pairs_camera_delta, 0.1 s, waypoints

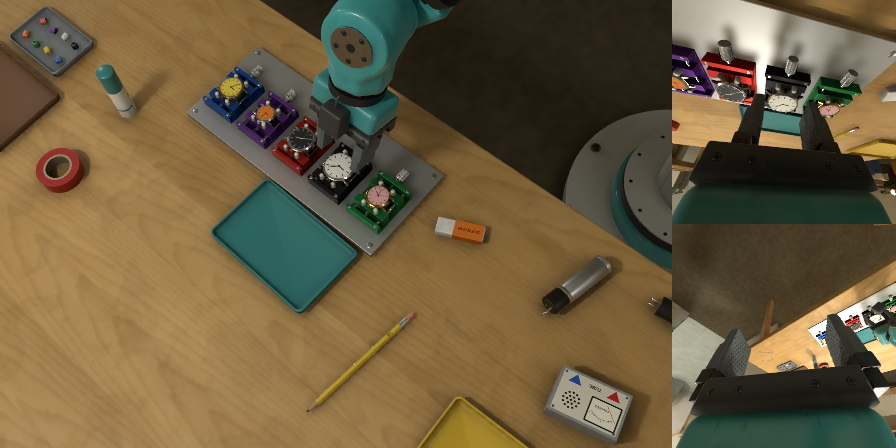R 72 -545 892, 9 43 90, 36 83 -43, 94. L 13 -100 970, -11 59 80, 75 58 -32, 45. Camera 1699, -9 -42 -90

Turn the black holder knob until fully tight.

L: position x=+29 y=-23 z=+18 rotation rx=+12.7 ry=+6.1 rz=-3.0 grip=-5
